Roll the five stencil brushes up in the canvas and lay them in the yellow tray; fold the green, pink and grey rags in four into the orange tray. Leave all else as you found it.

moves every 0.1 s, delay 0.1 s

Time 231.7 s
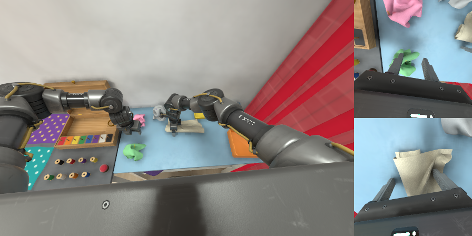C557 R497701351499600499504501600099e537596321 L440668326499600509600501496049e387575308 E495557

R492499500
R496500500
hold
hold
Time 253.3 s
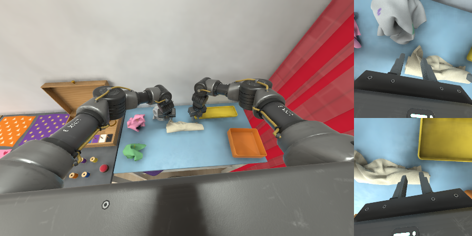C557 R536686364500600499595501531031e577588329 L487686364498597523600501507040e442588318 E495557

R503506503501508500500 L509508507
R501503501 L504504503
R500500501500501500500
hold
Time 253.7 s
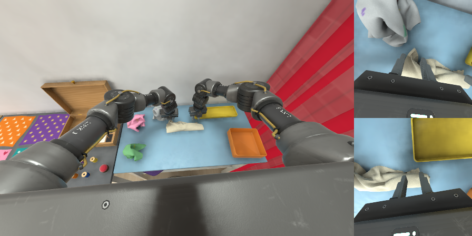C557 R537689365500600500598500522031e576591329 L490689366497597523600501507040e450591317 E495557

hold
hold
R500501500 L500501500
R501503500 L500502501
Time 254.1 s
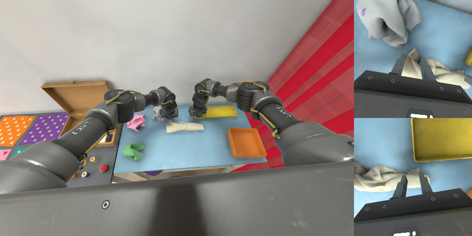C557 R537689365500600500598500522031e576591329 L490689367497597524600501507040e450591317 E495557

R501508500 L501507502
R502512501500500500503 L501512504
R503517501 L500516505
R504519501 L501517505
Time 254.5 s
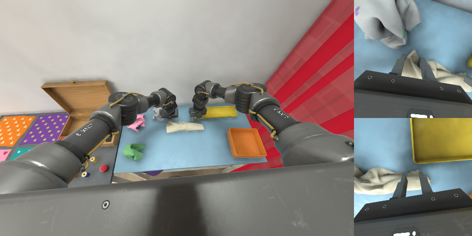C557 R537692366500600500598500522031e574592328 L490693368498597524600501507040e453593315 E495557

R502517499 L501516504
R501513499 L500514502501499500500
R500510498 L500510501
R500508498 L500508501
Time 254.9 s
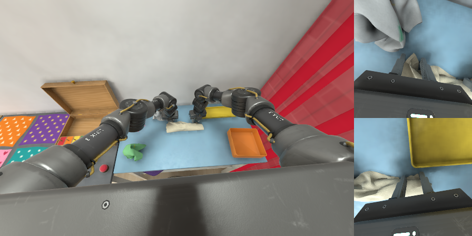C557 R538699365500600500598500522034e571596326 L490699369497597524600501508040e461598311 E495557

R500505499 L500504501
R500503499 L500503500
hold
hold
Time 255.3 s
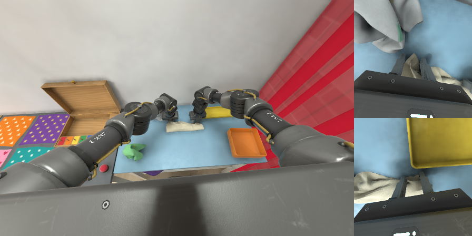C557 R538701365500600500598500522034e570598326 L490701369497597524600501508040e465600309 E495557

R500500500
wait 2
L500500500500500500497
R500501500
L500501500
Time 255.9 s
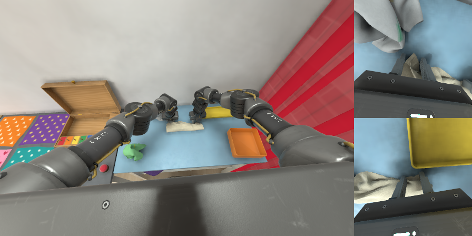C557 R538701365500600500598500522034e570598326 L490701370497597524600501508039e465600309 E495557

R500502500 L500502501
L500502501
L500502500
R500502500500500500495 L500502500500500500492
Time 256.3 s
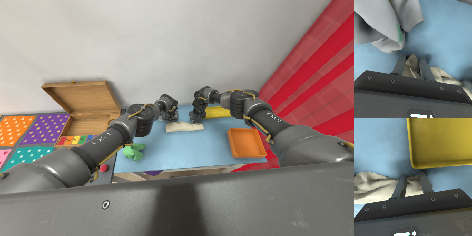C557 R538701365500600500598500522034e570598326 L490702370497597524600501508037e468601308 E495557

hold
R500503500 L500503500
hold
R501503500500500500494 L498502500500500500496
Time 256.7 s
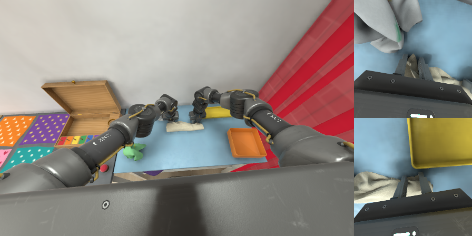C557 R538701365500600500598500522029e570598326 L491702370498597524600500508029e469601307 E495557

R501503500
R501502500500500499495 L497503500499500501494
R501503500
hold
